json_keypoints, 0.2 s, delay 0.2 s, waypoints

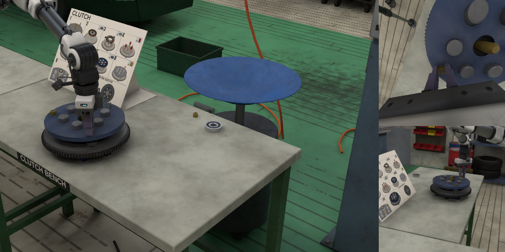R 548 -56 105, 0 0 -100, 55 83 0, 16. Base. Camera 39 -1266 820, 51 71 -48, 82 -57 1
{"arm": {"points": [548.4, -57.0, 225.4, 538.1, -71.6, 105.4, 558.0, -41.4, 105.5]}, "base": [0.0, 0.0, 0.000]}

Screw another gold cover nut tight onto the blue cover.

{"arm": {"points": [548.7, -55.9, 225.4, 528.2, -67.0, 105.4, 569.1, -43.4, 105.5]}, "base": [-0.1, -0.1, 0.000]}
